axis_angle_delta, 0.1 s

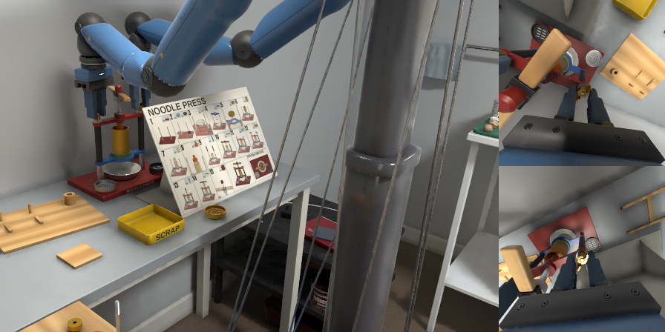R 628 8 225, 0 0 -100, -22 -98 0, 24. L 631 156 225, 0 0 -100, -23 97 0, 24. Base. Camera -467 909 595, 56 -74 -37, -78 -62 6

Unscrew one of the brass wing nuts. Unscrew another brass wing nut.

right position: 0.0 0.0 1.2; rotation: -0.01 0.02 1.00 4.5; gripper: 2.4
left position: 0.0 0.1 1.1; rotation: 0.00 0.01 1.00 4.7; gripper: 2.4
base: 0.0 0.0 0.0
